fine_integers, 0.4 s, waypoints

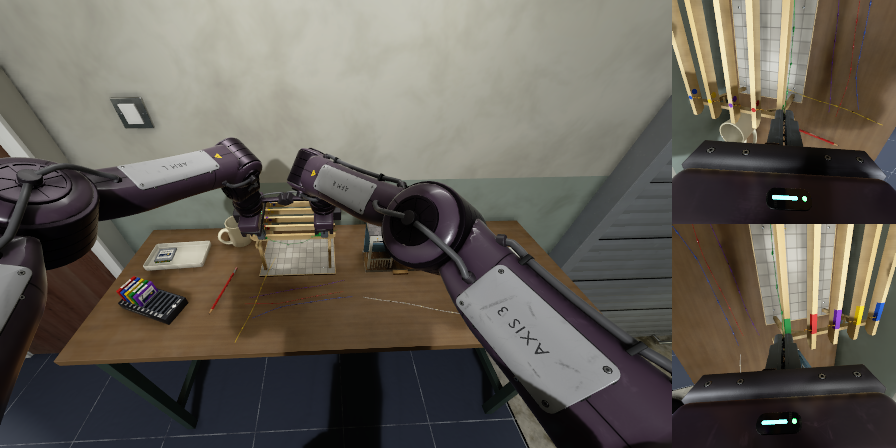R 700 7 180, 26 0 -97, 97 0 26, 2. L 700 188 179, 26 0 -97, -97 1 -26, 2. Camera 144 -2 675, 77 -3 -64, -4 -100 0
70012,697,17995,20835,20830,2694,192,69960,18752,17950,-20729,20890,-2729,192

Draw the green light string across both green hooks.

70019,750,17958,20844,20834,2684,423,69965,18777,17960,-20734,20889,-2731,421
